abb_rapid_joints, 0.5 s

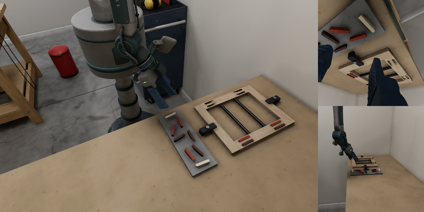R joints 14 48 132 -56 -34 13, 489 6 143, 41 38 -83, -51 85 14, 60. Torso joints 408. Base. Camera 892 -313 628, -57 37 -73, 58 81 -5
MoveAbsJ [13.8,48.1,132.3,-56.0,-34.0,13.3], vmax, fine, tool0;
g_MoveTo 60.0;
Set_torso [408.0];
Set_base [0.0,0.0,0.0];

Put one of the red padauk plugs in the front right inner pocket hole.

MoveAbsJ [25.0,67.1,108.1,-99.8,-52.8,12.7], vmax, fine, tool0;
